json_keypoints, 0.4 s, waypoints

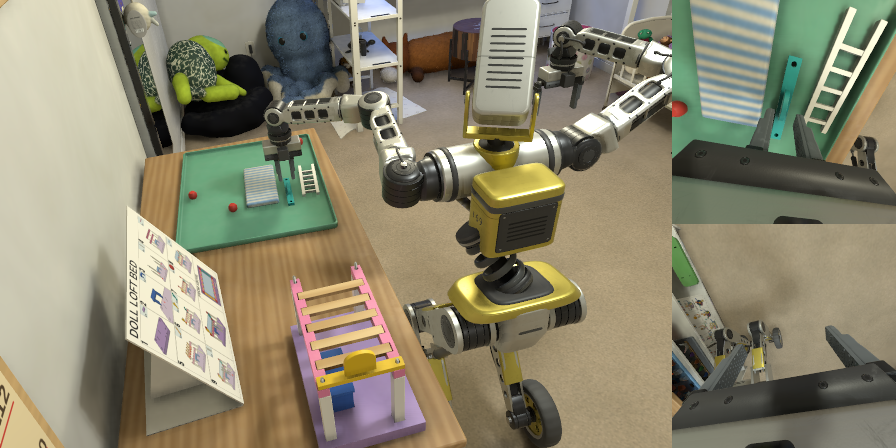R 320 -338 220, 0 0 -100, 0 -100 0, 110. L 482 445 69, 0 0 -100, -6 -100 0, 28. Base. Camera -927 569 913, 79 -15 -60, -24 -97 -8
{"right": {"points": [320.2, -338.3, 340.4, 320.4, -273.3, 220.4, 320.2, -403.3, 220.4]}, "left": {"points": [482.3, 445.6, 189.4, 480.5, 421.2, 69.4, 483.3, 469.2, 69.3]}, "base": [0.0, 0.0, 0.000]}

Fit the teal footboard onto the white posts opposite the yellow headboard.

{"left": {"points": [481.4, 445.7, 155.2, 480.1, 422.3, 35.1, 483.0, 470.2, 35.3]}}
